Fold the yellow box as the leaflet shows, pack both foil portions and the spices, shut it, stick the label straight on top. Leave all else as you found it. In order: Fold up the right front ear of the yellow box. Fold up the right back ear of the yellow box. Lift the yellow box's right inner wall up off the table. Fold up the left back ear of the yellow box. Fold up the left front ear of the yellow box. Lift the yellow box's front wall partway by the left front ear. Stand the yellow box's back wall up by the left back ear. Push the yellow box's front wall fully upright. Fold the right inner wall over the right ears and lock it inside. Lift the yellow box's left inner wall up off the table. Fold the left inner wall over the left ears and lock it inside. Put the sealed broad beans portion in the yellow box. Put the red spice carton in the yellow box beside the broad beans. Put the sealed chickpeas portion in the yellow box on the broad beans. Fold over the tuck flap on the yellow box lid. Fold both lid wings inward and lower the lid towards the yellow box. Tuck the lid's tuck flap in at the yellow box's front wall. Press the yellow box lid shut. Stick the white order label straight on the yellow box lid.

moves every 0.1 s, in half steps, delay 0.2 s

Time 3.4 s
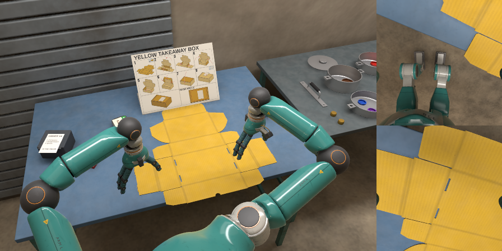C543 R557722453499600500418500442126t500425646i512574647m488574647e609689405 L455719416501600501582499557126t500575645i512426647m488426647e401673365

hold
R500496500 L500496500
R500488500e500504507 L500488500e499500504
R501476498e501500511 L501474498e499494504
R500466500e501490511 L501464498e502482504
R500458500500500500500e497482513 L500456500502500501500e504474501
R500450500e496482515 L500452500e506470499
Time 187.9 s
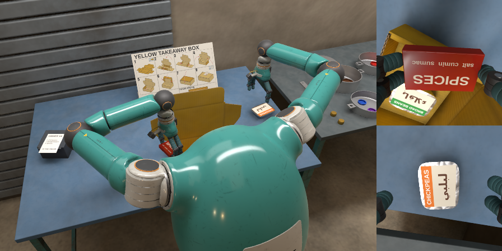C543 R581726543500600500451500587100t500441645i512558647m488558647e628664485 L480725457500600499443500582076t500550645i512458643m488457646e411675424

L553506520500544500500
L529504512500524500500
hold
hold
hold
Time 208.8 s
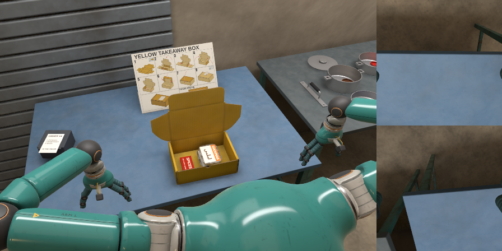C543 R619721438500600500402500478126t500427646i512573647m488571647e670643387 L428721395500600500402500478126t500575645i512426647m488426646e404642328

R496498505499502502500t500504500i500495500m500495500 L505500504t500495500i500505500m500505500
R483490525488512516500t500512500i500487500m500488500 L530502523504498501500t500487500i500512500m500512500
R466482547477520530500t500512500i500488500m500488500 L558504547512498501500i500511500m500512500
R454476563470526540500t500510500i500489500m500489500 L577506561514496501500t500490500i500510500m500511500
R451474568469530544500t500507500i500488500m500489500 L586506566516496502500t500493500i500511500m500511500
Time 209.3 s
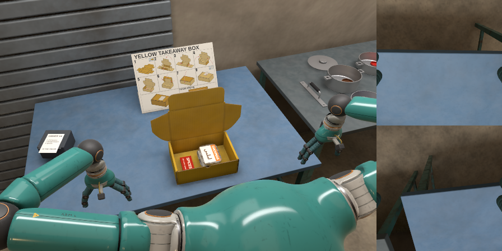C543 R618720438498600498402498480126t500427646i512571647m488571647e670645388 L429721396500600501402500478126t500572646i512429647m488429647e403644330

R449474570468530546500t500506500i500488500m500489500 L590506564515496504500t500494500i500511500m500511500
R449474567466530544500t500506500i500488500m500489500e469558560 L592506558513496503500t500495500i500510500m500511500
R449476567466530544500t500506500i500488500m500489500 L594506554512496501500t500494500i500510500m500511500
R449476567468530546500t500507500i500495500m500490500 L596508553512498501500t500493500i500511500m500510500
R449478567468530546500t500508500i500495500m500495500 L598508550510498500500t500492500i500504500m500505500e545546610
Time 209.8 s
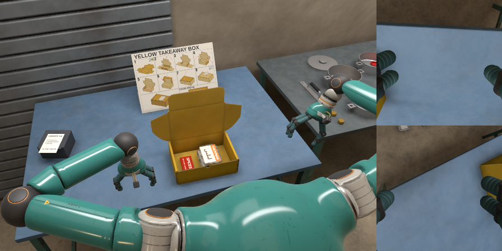C543 R605713455457587477410458511093t500442646i512551647m488553647e665662405 L451722412497599514403500475093t500557646i512447647m488447647e402661353

R449476567468530546500t500509500i500497500m500496500 L598508550509498502500t500491500i500504500m500504500e554536607
R447476566466532544500t500506500i500499500m500499500 L596508549509498502500t500491500i500503500
R447476566466532544500i500494500m500493500e453564532 L598508547509498502500t500498500i500506499m500506499
R445478566468530546500t500500499i500499500m500499500e447578527 L598508547509498502500i500502500m500501500
R440480565469530544500t500503500e441582521 L599508548510498500500t500498500i500502500m500502500
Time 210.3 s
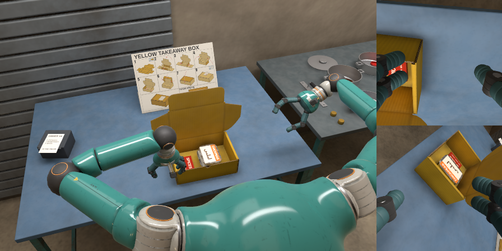C543 R588704475416546473447434554071t500454646i512542647m488542647e653677418 L480724428495597524404502472071t500545646i512457647m488458647e415673383

R430480562472528539500t500503500i500498500m500499500e435574519 L596506549510498500500t500487498i500508499m500507499
R418484558476522532500t500511499i500492499m500492499e426562521 L596506549510498500500t500497500i500499500m500499500
R408492551484514521500t500502500i500501500m500501500e425538529 L596508546509498502500
R407496542494508508500t500499500 L590508544507498500500
R420496529499504502500 L576504538507498500500
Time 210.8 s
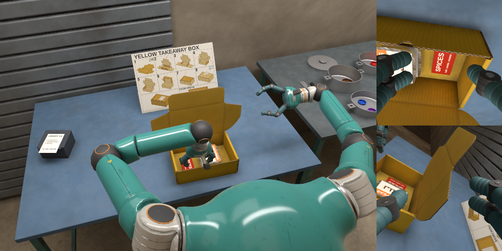C543 R570698493401505489488441580063t500459646i512538647m488538647e635697425 L507726441493595532405503470057t500537645i512464646m488464646e439679404

R437498520 L559504528507500500500
R466502512 L532504514
R489500504 L509500504501500498500
hold
L500500500
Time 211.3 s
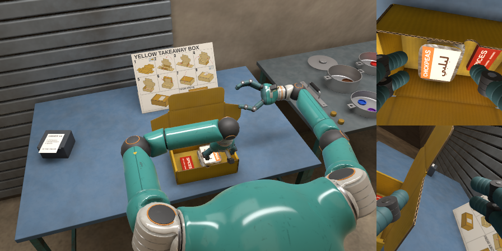C543 R552697501400501492493443582066t500458646i512541647m488541647e621697431 L525728449491593536405503469065t500542646i512459647m488460647e457680412

R496500499 L499504502
R470500493 L498522509
R442498483502498501500 L495542516
R426498479 L494556521
R425498480507500500500 L496558522500498500500
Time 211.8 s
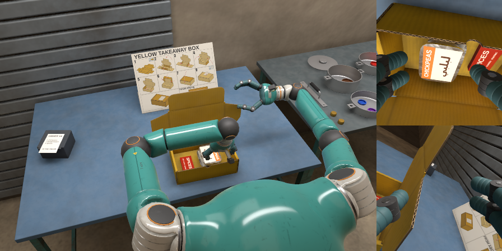C543 R550697501400501493493443582066t500458646i512541647m488541647e621698431 L525728450492593536405504469065t500542646i512459647m488460647e457681412

R442496481526500502500 L498544509
R463492482549498505500e495510496 L501528496
R482492484561498506500e501508496 L502514494
R496494489562500507500e503510492 L501504498
R501494488565500507500
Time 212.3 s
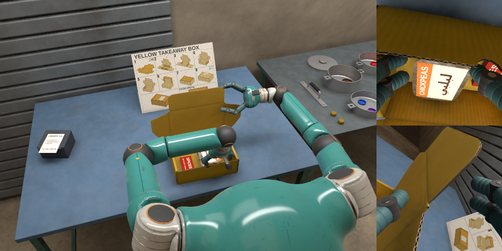C543 R532696495400501491493428569066t500458646i512541647m488541647e617703430 L524742454491593536405504468065t500542646i512459647m488460647e458688410

R501498486568500507500
R501504483568500507500
R501514478570500508500
R503526477571500506500
R503538477568500504500i500498500
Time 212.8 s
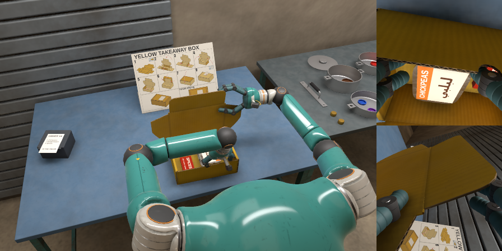C543 R532695491400500491499401514066t500458646i512542647m488541647e618707428 L525742453492593536405504468065t500542646i512459647m488460647e458688410

R501550478559500505500t500496500i500496500
R499558482549500502500t500494500i500493500e500530477
R499560489534500501500t500494500i500491500e499522482
R498556493518500499500t500495500i500489500
R497552500497500498500t500494500i500489500
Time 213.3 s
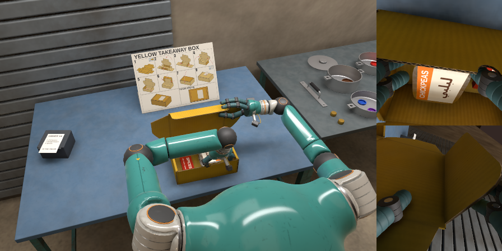C543 R533704485400500492504409459067t500460645i512548646m488541647e618716421 L525742453491593536405504468065t500542646i512459647m488460647e458688410

R498538506480500497500i500488500
R498524506482500497500t500499500i500495501m500499500
R503512502t500509499i500496500m500492499
R523506500t500518498i500491499m500485499 Lt500501499
R550500500t500525496i500484498m500477498 L500494500i500500499
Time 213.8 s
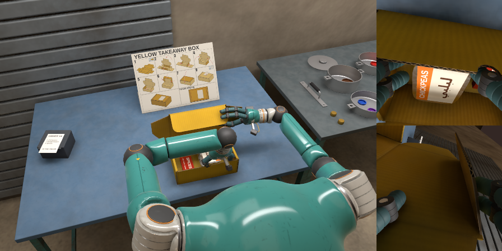C543 R533714485400500492504408461072t500455645i512542647m488547647e617719420 L525742453491593536405504468066t500542646i512459647m488460647e458688410

R577494508491500498500t500495501i500499500m500496500 L502468494
R593488516477500497500i500504500 L497438488500498497500
R602476525461502495500e550462508 L469428479495486486500
R595472527446504491500t500493500e550456510 L435436470486472472500t500499501i500500501
R565478524437510487500e545464504 L406456471482462461500e387500444
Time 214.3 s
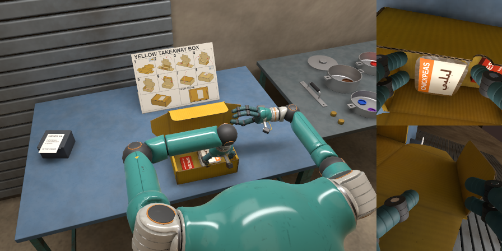C543 R547712486400500492502405468055t500465645i512537646m488537646e624717418 L524735452492593536406504467066t500543645i512459646m488460647e457685411

R531486519435516483500e541472496 L391474475480458454500e376510422
R512488514435518480500 L385480475478456453500
R503492510436520479500 L384482477478454453500
R498492509436520479500 L388482482478454453500
R497492510434522477500 L390480492478456453500
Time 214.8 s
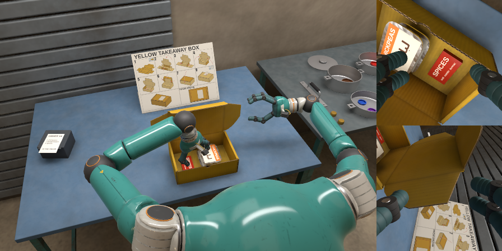C543 R563707492401510500490403524065t500458645i512541646m488540646e636707419 L500724444517596521428527436065t500542646i512459647m488460647e428685394

R497492513434522477500e522448514 L396474508478456453500
R499494512436520479500e513444520 L402468523478456453500
R499494512436520479500 L408462541478456453500
R497492513436522479500 L413458557478454453500
R497494513437520477500 L422456569477456455500
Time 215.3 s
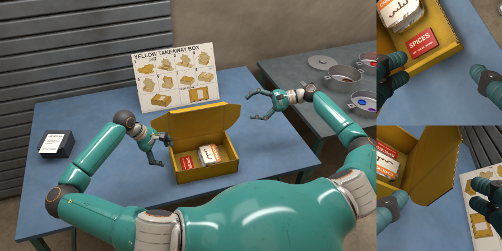C543 R562706495406532506483438577065t500458645i512541646m488540646e642695421 L472717444550585516476532408065t500542646i512459647m488460647e410686370

R497494510440518479500 L426454577478456456500
R498494509451516482500 L431454581480456457500
R498496506463512486500 L442462576482460458500
R499496504480506493500 L481488561487472470500
R499500502494502498500 L520516543494486488500
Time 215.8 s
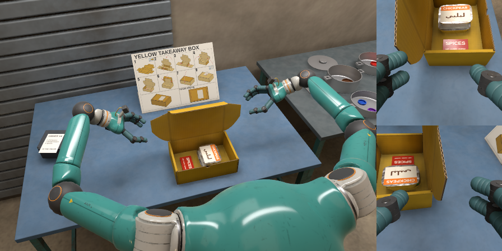C543 R562704498414551498493491599065t500458645i512541646m488540646e637683429 L452704463574562527526511404065t500542646i512459647m488460647e412686375

L523518523498494499500
L510506507
hold
hold
hold
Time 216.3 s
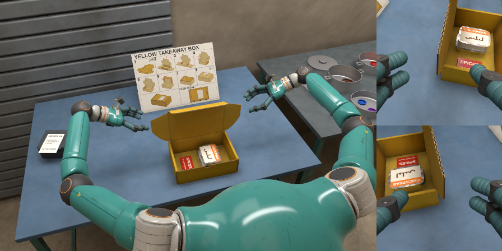C543 R562704498415553496496500600065t500458645i512541646m488540646e636682430 L452703473578553533539500408065t500542646i512459647m488460647e417688381

L500500500
R496504499t500505500i500495500m500495500 L504502501t500495500i500505500m500505500
R486508499 L512508504
R479512501t500505500i500495500m500495500 L518514506498498499500t500495500i500505500m500505500
R479512501t500505500i500495500m500495500 L520514507t500495500i500505500m500505500
R480512500t500505500i500495500m500495500 L517512508500498500500t500495500i500505500m500505500
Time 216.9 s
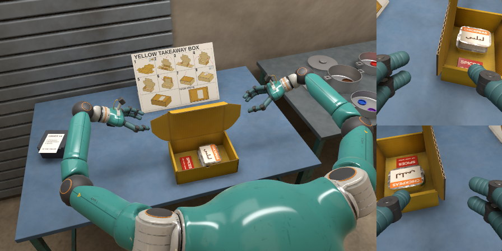C543 R560705498415553496495500600059t500461645i512538646m488538646e635682430 L453704474578553534539500408059t500539646i512462647m488462647e417688381

R478512499t500505500i500495500m500495500 L517510508t500495500i500505500m500505500
R480510500t500505500i500495500m500495500 L516510505t500494500i500506500m500505500
R484508501t500505500i500495500m500495500 L516510505500498500500t500494500i500506500m500505500
R484508501t500505500i500495500m500495500 L514510505t500494500i500506500m500505500
R486508499t500505500i500495500m500495500 L512508504t500494500i500506500m500505500e500498500
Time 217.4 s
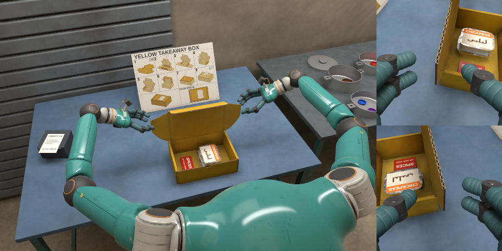C543 R554708498415553496496500600046t500468645i512531646m488531647e632684431 L458707476577553534541500409046t500532646i512469647m488469647e419690382

R487508500t500505500i500496500m500495500 L509506504t500494500i500506500m500505500
R489508501t500505500i500496500m500495500 L509506504t500494500i500506500m500505500
R489508501t500505500i500496500m500495500e498496503 L509508504500498500500t500494500i500506500m500505500
R490504500t500505500i500496500m500495500e499494502 L509506504t500494500i500506500m500505500
R491504498t500505500i500496500m500495500 L508504503t500494500i500506500m500505500
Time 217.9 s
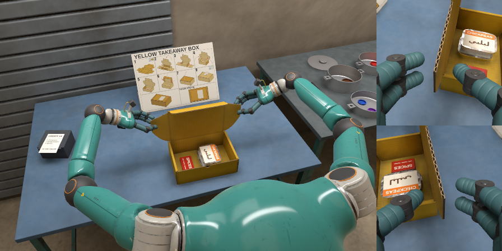C543 R551710498415553496496500600032t500475645i512525646m488524647e630686432 L461710477577553535541500409029t500522646i512477647m488476647e419691382

R490504500t500505500i500496500m500495500 L509504502t500494500i500506500m500505500
R493508500498502499500t500505500i500496500m500495500 L507506500t500494500i500506500m500505500
Rt500505500i500496500m500495500 Lt500494500i500506500m500505500
Rt500505500i500496500m500495500 Lt500494500i500506500m500505500
Rt500505500i500496500m500495500 Lt500494500i500506500m500505500
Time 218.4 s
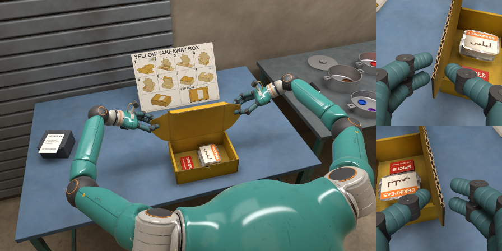C543 R548712498415553497496500600018t500483645i512519646m488517647e629685433 L464711478577553536542500409012t500514646i512486647m488483647e420692383

Rt500505500i500496500m500495500 Lt500495500i500506500m500505500
Rt500505500i500496500m500495500 Lt500499499i500505499m500505500
Rt500505500i500496500m500495500 Lt500497499i500503499m500501500
Rt500499500i500496500m500495500 Lt500494497i500505497m500503498
R501500496501508496500i500496500m500500499 L502500497498490503500t500490496i500506497m500504498
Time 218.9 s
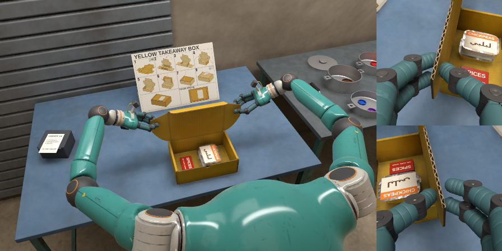C543 R548712498416553497496500600005t500490646i512513646m488510647e629685432 L464711478577553536542500409001t500508647i512492648m488489647e420692383

R501498486500526493500i500496500m500500499 L507500488497474508500t500489495i500508496m500506497
R499498474499540489500i500495500 L513498477494462511500
R496496466499544489500i500495500 L520498470493456510500t500491496m500507497
R489496461499542489500t500503499i500500499m500498499 L529496472492456507500i500507497m500508497
R483498457497542490500t500506498i500499499m500494498 L536496472494460505500
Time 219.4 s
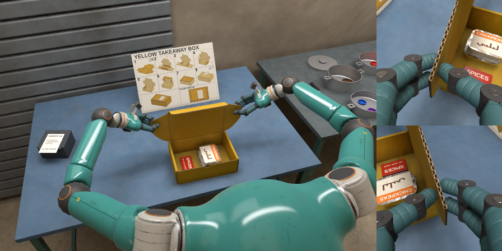C543 R548712496419558511513500599003t500489646i512508646m488510647e638683428 L465711475567558546557500418000t500506646i512493647m488488647e414691375

R476498456498538493500 L542498474495464506500i500506498m500511496
R467498457499530494500i500498499m500492497 L549498479496470505500
R461500462501522496500i500497499m500489496 L554498486499476504500
R457502467501518496500t500503499i500496498m500487495 L553500493499482504500
R455502473502516497500t500503499i500495498m500488496e470508520 L550500498499486504500t500495498i500510496m500512495
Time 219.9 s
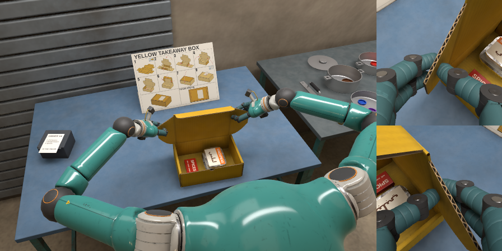C543 R544711486434565537547498588000t500492644i512507646m488513648e646672425 L473711469542565563582502443000t500505645i512492647m488486648e409685369

R459502481501512498500m500487495 L540502503500490503500i500511496m500507497
R469502489500506500500i500494497 L528504503502494501500t500492496i500514495m500502499
R476502495 L519504502m500498501
hold
R486502499499500502500
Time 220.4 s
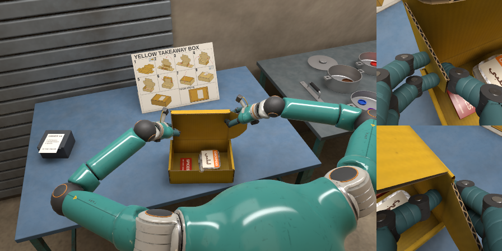C543 R537712481441566547558494581000t500494643i512507646m488514648e641673428 L482711468531565569589506455002t500507646i512483649m488494645e413688374

hold
hold
Lt500492496i500521493
R486504492499508502500t500500501 L511506499497512500500
R480506477499528502500 L509510492497528500500t500493497m500499500
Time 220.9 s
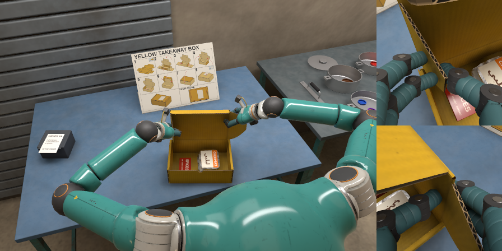C543 R537712480441566547559494581000t500494643i512507646m488514648e641673428 L482711468529565570590506457004t500507646i512480650m488492646e413689375

R476512462499538502500t500499501i500495498m500487495 L507516485497540500500t500494497
R478518453499530502500t500503499i500497499m500488496 L507522478497540498500t500492496i500522494m500503499
R484526452499518502500e474530511 L512528474497532498500
R491530453t500502499 L513532473498522499500e491502483
R492538454 L515534471i500525493
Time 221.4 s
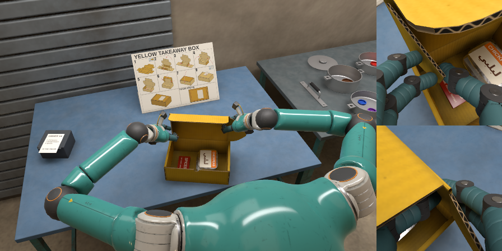C543 R534713473453565560575494566002t500494643i512506645m488519649e637679430 L481714464543565562579506439007t500507646i512474651m488491646e410686370

R497544458497500500500 L511534473500512497500t500492496i500526493
R500554460496498502500 L509536474
R505560464498498503500 L507536478501510496500
R509566469495500504500 L503536482502510497500
R511570476492500504500 L500534487502510497500
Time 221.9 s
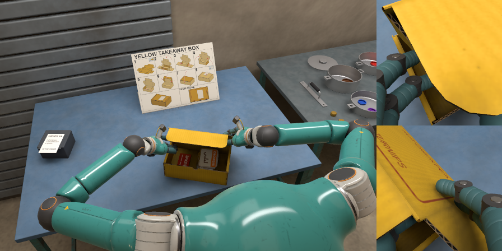C543 R534719461451562562574492567005t500492644i512505645m488524650e637685429 L482723457548564560575506434007t500507646i512473651m488493645e408688363

R513572483490500503500 L499530492501510498500
R514574488484502501500e516546472 L500526493498510499500i500522494
R515570494479504501500e512542474 L501520496
hold
Li500518495
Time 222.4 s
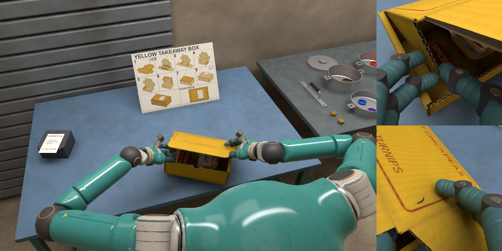C543 R535725455447555565570485570011t500488646i512504645m488527649e641693423 L481730453553561559571506430005t500507646i512478651m488493646e407691358

R501502506500500500500 L501502506500500500500
hold
R501502506t500509497
R503506502486504505500m500482496 L504492501
R500510503
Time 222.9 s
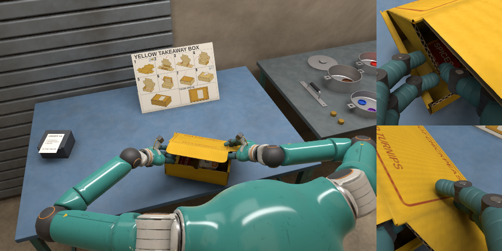C543 R535725455447552567568480570010t500487646i512504645m488523649e641697422 L480731454552561559572506431004t500507646i512478651m488493645e406692358

Rm500481495
hold
R502510501t500506498m500488498 L501500498t500495498i500511498
R506506495t500501500m500498500 L498494493t500499500i500502500m500501500
R510502490t500499500i500501500m500501500e508492496 L491490488t500501500i500499500m500499500
R514498485t500497500i500503500m500502500e511488496 L487486485t500503500i500497499m500497500
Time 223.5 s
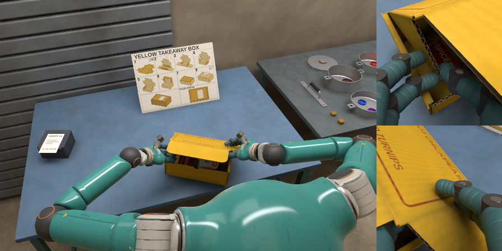C543 R536724455447553566569482570010t500487646i512504645m488524650e641695422 L480730454552561559572506431005t500507646i512478651m488493645e406691358

R515494484t500496499i500505500m500503499 L485484483t500504499i500495499m500496500
R517494485t500493500i500510501m500504499 L482482484t500508500i500495499m500494500
R509490484497500500500t500486499i500519502m500509497e508520483 L481480488498502499500t500515500i500493498m500485501
R504488485t500485499i500521501m500512496e495592454 L484480498497504500500t500521500i500490497m500479501
R510490493i500517501m500509496e481648420 L486484505499504502500t500516499i500494497m500484500
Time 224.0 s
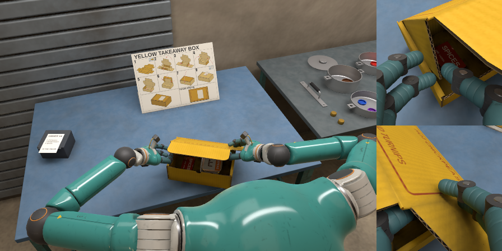C543 R539722451446554565569484570019t500483646i512509645m488529650e644693421 L477726450553561559571506430013t500512646i512474650m488489645e404686353

R514496501m500505497e462654408 L488484506499504502500i500498498m500491500
R515500504498504499500t500498500e446630413 L489484504498504499500
R510502503m500499499e457578442 L492490504t500501500
R504504501m500498499 Li500501500
Rm500496500 Lm500499500
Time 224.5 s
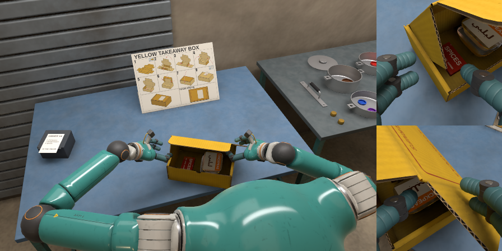C543 R541719449446555564569486571050t500468645i512530646m488540645e637724403 L473721450555562556568505427046t500532645i512468647m488470646e403682352

Rm500496501
Rm500496501
Rm500496501
Rm500495501
R498504499m500495501 L498502499
